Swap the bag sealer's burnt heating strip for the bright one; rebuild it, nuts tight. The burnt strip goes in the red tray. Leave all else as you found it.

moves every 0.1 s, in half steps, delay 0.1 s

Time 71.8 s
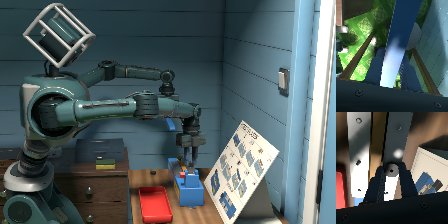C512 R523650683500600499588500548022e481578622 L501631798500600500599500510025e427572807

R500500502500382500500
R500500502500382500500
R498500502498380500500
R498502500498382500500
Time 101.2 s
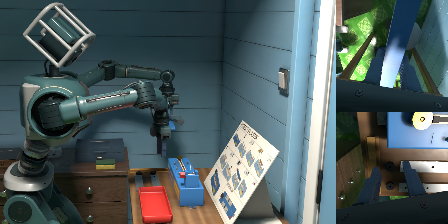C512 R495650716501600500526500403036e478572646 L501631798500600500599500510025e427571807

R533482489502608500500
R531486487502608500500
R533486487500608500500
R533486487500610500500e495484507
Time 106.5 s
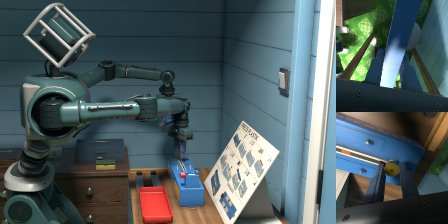C512 R513650709499600500437499578024e480584642 L501631798500600499599500510025e427571807

R500498500500618500500
R498500500500618500500
R498500500500618500500
R500500500500618500500
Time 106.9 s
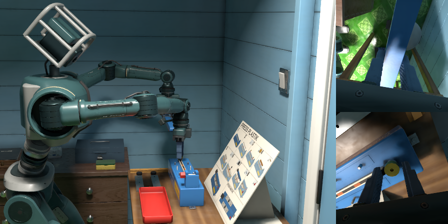C512 R513650709499600500530501595034e480581643 L501631798500600500599500510025e427571807

R500498498500620500500
R500498498502620500500
R500500500502618498500
R500500500500620500500
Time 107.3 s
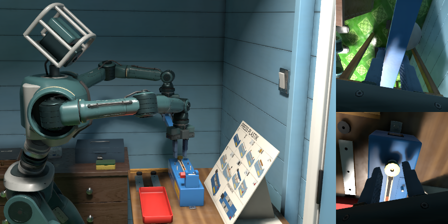C512 R513650709499600500593501537034e480580643 L501631798500600499599500510025e427571807

R498500500500620500500
R500500500500618500500
R500500500500618500500e496486504
R500500500500620500500
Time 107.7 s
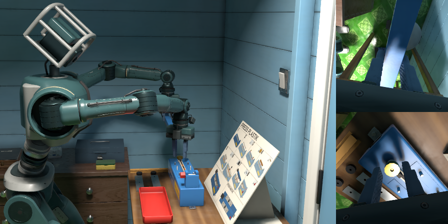C512 R513650709499600500587501451034e480579643 L501631798500600499599500510025e427571807

R500500500500618500500
R500500500500620500500
R500498498500620500500
R500498500500618500500
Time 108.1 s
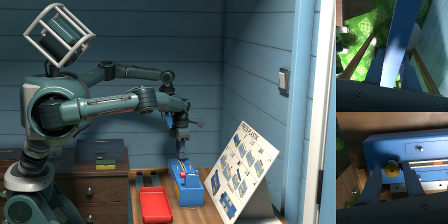C512 R513650709499600500515500401034e479576644 L501631798500600499599500510025e427571807

R500500500500618500500
R498500500500618500500
R500500500500618500500e495482509
R500500500500620500500
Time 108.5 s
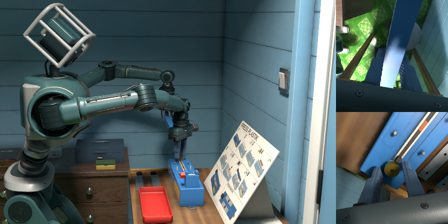C512 R513650709499600500433499426034e479574645 L501631798500600499599500510025e427571807

R500500500500604500466
R500500500500518500500
R500500500500430500500
R500500498500388500500
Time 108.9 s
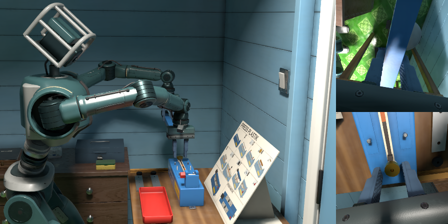C512 R513650709499600500403499476034e478572647 L501631798500600500599500510025e427571807

R500500498500382500500
R500500498500380500500
R500500498500382500500
R500500500500382500500
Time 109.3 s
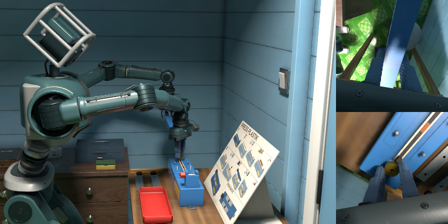C512 R513650709499600500446499416023e479575645 L501631798500600499599500510025e427571807

R500500500500380500500
R500500500500382500500
R500500500500380500500
R500500500500382500500
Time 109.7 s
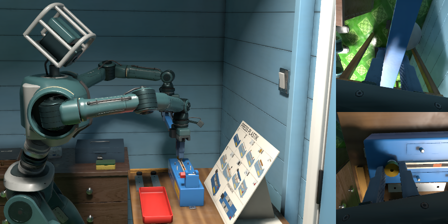C512 R513650709499600500542500409023e479578644 L501631798500600499599500510025e427571807

R500500500500380500500
R500500500500380500500e500502498
R500500500500380500500
R500500500500380500500
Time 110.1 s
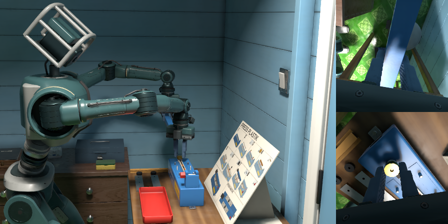C512 R513650709499600500593501465023e480579644 L501631798500600499599500510025e427571807

R500500500500382500500
R500500500500382500500
R500500500500380500500
R500500500500380500500
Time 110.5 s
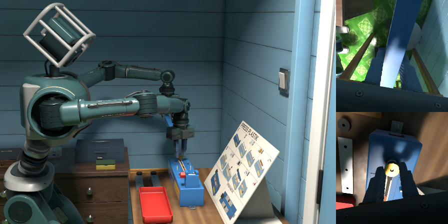C512 R513650709499600500580501560023e480581643 L501631798500600499599500510025e427571807

R500500500500380500500
R500500500500380500500
R500500500500382500500
R500500500500382500500
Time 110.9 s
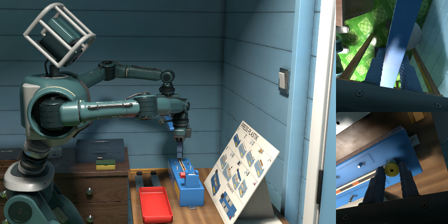C512 R513650709499600500503500600023e480583642 L501631798500600499599500510025e427571807

R500500498498388500500
R500500498498430500500
R500500500500476500500
hold
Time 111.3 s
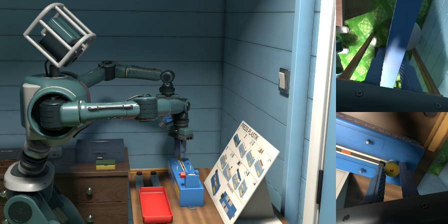C512 R513650709499600500435499576023e480584642 L501631798500600499599500510025e427571807

hold
R500500500500550500510
R500500498500600500500e500488504
R500500500500616500500
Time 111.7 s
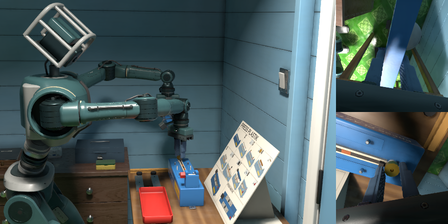C512 R513650709499600500445499583029e480584642 L501631798500600499599500510025e427571807

R498498500500618500500
R498500500500618500500
R500500500500620500500
R500500500500620500500
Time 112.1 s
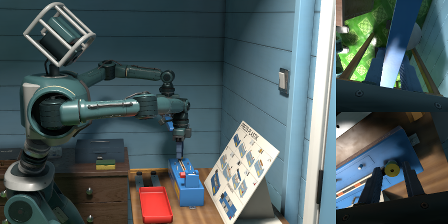C512 R513650709499600500530501595033e480582643 L501631798500600500599500510025e427571807

R500498500500620500500
R500500500500618500500
R500500500500618498500
R500500500500620498500e496482500
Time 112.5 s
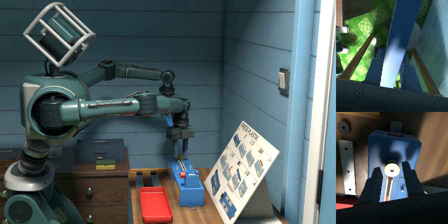C512 R513650709499600500593501537033e480581643 L501631798500600499599500510025e427571807

R500498500502618500500
R500498500502618500500
R500500498500620500500
R500500498500620500500
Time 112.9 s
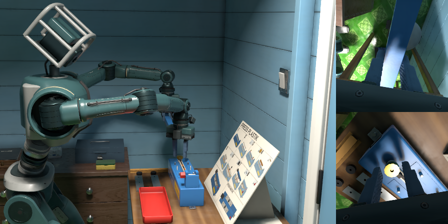C512 R513650709499600500587501451033e480578644 L501631798500600499599500510025e427571807

R500500500500618500500
R498500500500620500500
R500500500500620500500
R500500500500620500500
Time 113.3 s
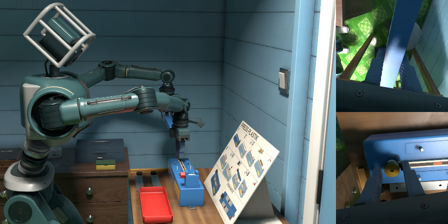C512 R513650709499600500516500401033e479576644 L501631798500600499599500510025e427571807

R500500500500618500500
R500500500500618500500
R500498500500618500500
R500498500500620500500e493480507
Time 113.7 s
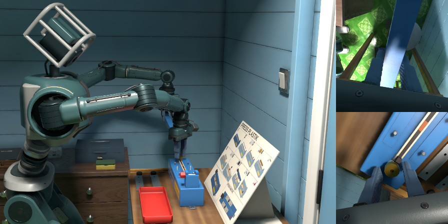C512 R513650709499600500433499426033e479574645 L501631798500600499599500510025e427571807

R500500500500604500467
R498500500500518500500
R500500500500430500500
R500500498500390500500
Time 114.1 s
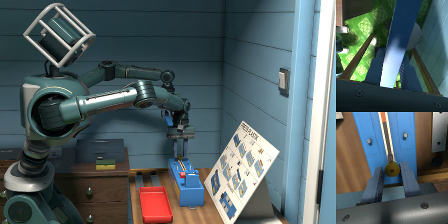C512 R513650709499600500403499475024e478572646 L501631798500600499599500510025e427571807

R500500498500382500500
R500500498500382500500
R500500498500380500500
R500500500500380500500
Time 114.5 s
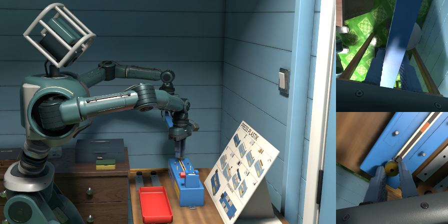C512 R513650709499600500455500411022e479575645 L501631798500600499599500510025e427571807

R500500500500382500500
R500500500500382500500
R500500500500382500500
R500500500500380500500
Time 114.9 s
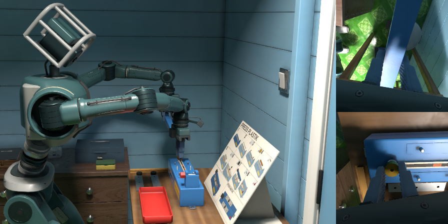C512 R513650709499600500541501409022e480578644 L501631798500600499599500510025e427571807

R500500500500380500500e500502500
R500500500500382500500
R500500500500380500500
R500500500500380500500
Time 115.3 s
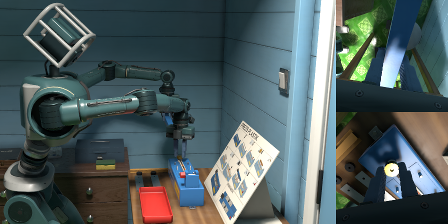C512 R513650709499600500594501465022e480579643 L501631798500600499599500510025e427571807

R500500500500382500500
R500500500500382500500
R500500500500380500500
R500500500500380500500
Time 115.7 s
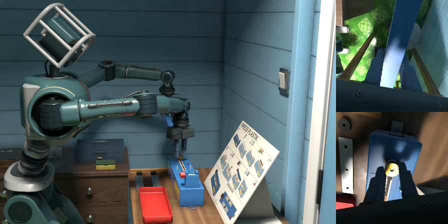C512 R513650709499600500580501560022e480581643 L501631798500600499599500510025e427571807

R500500500500382500500
R500500500500382500500
R500500500500380500500
R500500500500382500500
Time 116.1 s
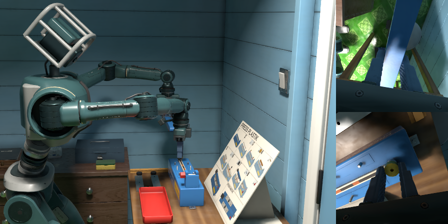C512 R513650709499600500503500600022e480583642 L501631798500600499599500510025e427571807

R500500500500390500500
R500500500500430500500
hold
hold
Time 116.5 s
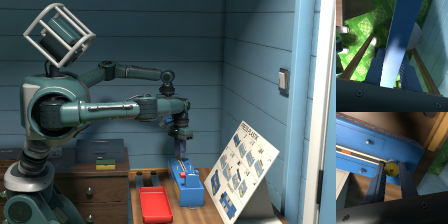C512 R513650709499600500435499576022e480584642 L501631798500600499599500510025e427571807

R500500498500500500500
hold
R500500498500508500511
R500500500500550500500e498490500
R498500500500594500500
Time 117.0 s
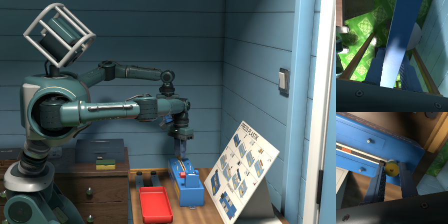C512 R513650709499600500435499576027e480584642 L501631798500600499599500510025e427571807

R500500500500614500500
R500500500500618500500
R500500500500620500500
R498500500500620500500
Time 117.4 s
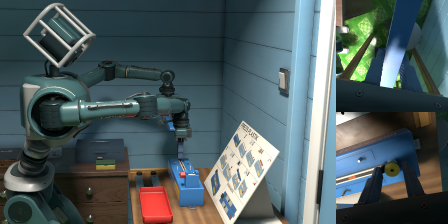C512 R513650709499600500508500600033e480582643 L501631798500600500599500510025e427571807

R498500500500618500500
R500500500500618500500
R500500500500620498500
R500498500500620498500
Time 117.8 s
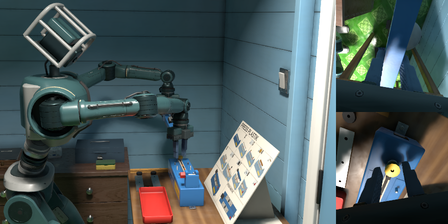C512 R513650709499600500583501556033e480581643 L501631798500600499599500510025e427571807

R500498500502618500500e498484500
R500500500502620500500
R500500500500618500500
R500500500500618500500
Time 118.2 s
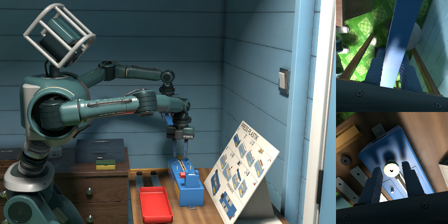C512 R513650709499600500596501470033e480579643 L501631798500600500599500510025e427572807

R500500500500618500500
R500500498500620500500
R500500500500620500500
R500500500500618500500
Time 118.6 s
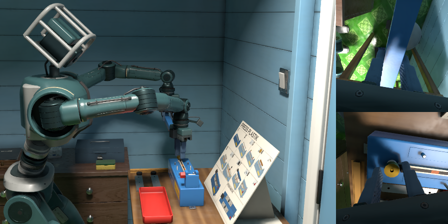C512 R513650709499600500537500407033e479577644 L501631798500600499599500510025e427572807

R500500500500618500500
R498498500500620500500
R498500500500618500500
R500500500500618500500
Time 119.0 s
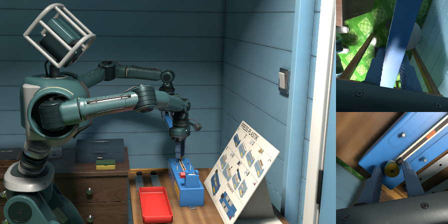C512 R513650709499600500450499413033e479575645 L501631798500600499599500510025e427572807

R500500498500618500500e495480509
R500498500500604500467
R500498500500522500500
R500500500500430500500
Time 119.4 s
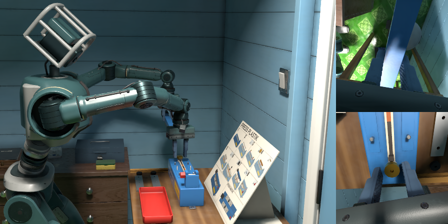C512 R513650709499600500402499480030e478572647 L501631798500600499599500510025e427571807

R500502498500388500500
R500502498500380500500
R500502498500380500500
R500502500500382500500
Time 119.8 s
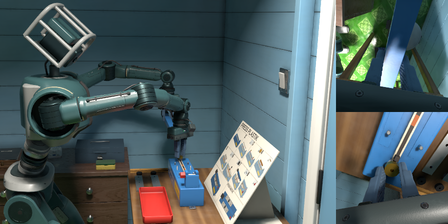C512 R513650709499600500437499423023e479574645 L501631798500600499599500510025e427571807

R500502500500380500500
R500502500500380500500
R500502498500380500500
R500502498500382500500
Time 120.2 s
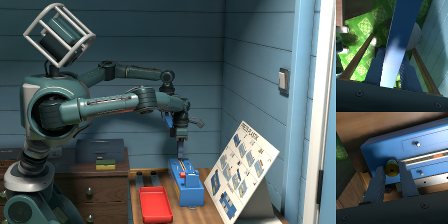C512 R513650709499600500521500402023e479577644 L501631798500600499599500510025e427571807

R500502500500382500500
R500502500500382500500
R500502500500380500500
R500502500500380500500
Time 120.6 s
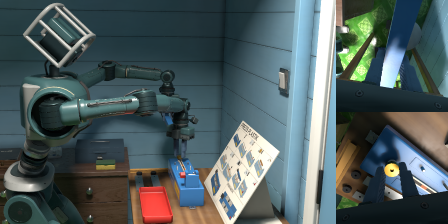C512 R513650709499600500589501454023e480579643 L501631798500600499599500510025e427571807

R500502500500380500500e500502500
R500502500500380500500
R500502500500382500500
R500502500500382500500
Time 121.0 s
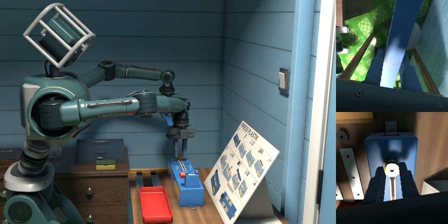C512 R513650709499600500591501541023e480580643 L501631798500600499599500510025e427571807

R500502500500380500500
R500502500500380500500
R500502500500382500500
R500502500500380500500
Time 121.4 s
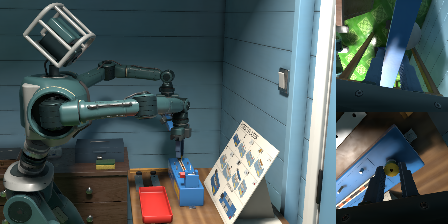C512 R513650709499600500525500597023e480582642 L501631798500600499599500510025e427571807

R500502500500380500500
R500502500500390500500
R500502500500432500500
R500502500500474500500
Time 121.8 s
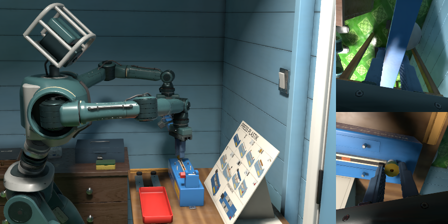C512 R513650709499600500442499582023e480584642 L501631798500600499599500510025e427571807

hold
hold
R500502500500550500510
R500502500500600500500e498488500
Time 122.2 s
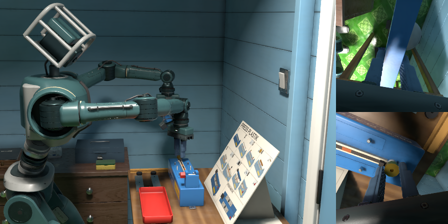C512 R513650709499600500433499574023e480584642 L501631798500600500599500510025e427571807

R500500500500620500500
R500498500500620500500
R500500500500620500500
R500500500500620500500
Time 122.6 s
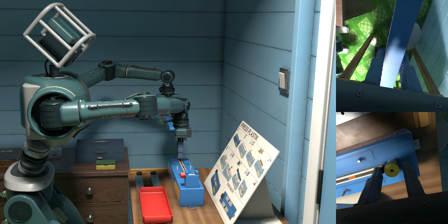C512 R513650709499600500507500600033e480582643 L501631798500600500599500510025e427571807

R500500500500620500500
R500500500500618500500
R500500500500618498500
R500498500500618498500
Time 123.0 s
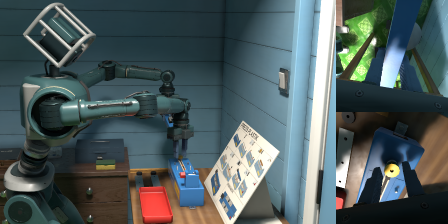C512 R513650709499600500583501556033e480581643 L501631798500600500599500510025e427571807

R498498500502620500500
R500500498502620500500
R500500498500620500500e498488502
R500500500500618500500
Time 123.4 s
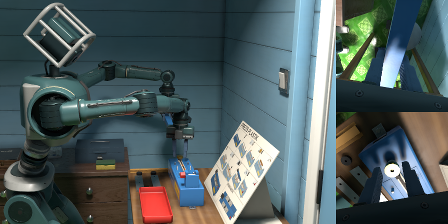C512 R513650709499600500596501470033e480580643 L501631798500600499599500510025e427571807

R500500500500620500500
R500500500500620500500
R500500500500618500500
R500500500500618500500
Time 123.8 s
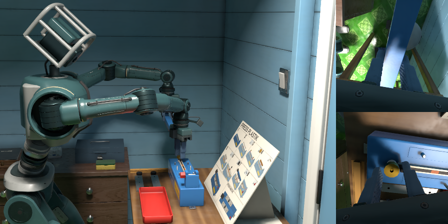C512 R513650709499600500547500412033e480578644 L501631798500600499599500510025e427571807

R500498500500618500500e497484508
R500498500500620500500
R498500500500620500500
R498500500500618500500
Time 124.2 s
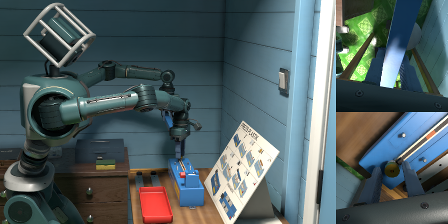C512 R513650709499600500461500408033e479575645 L501631798500600500599500510025e427571807

R500500498500618500500
R500500500500602500467
R500500500500520500500
R500498500500438500500
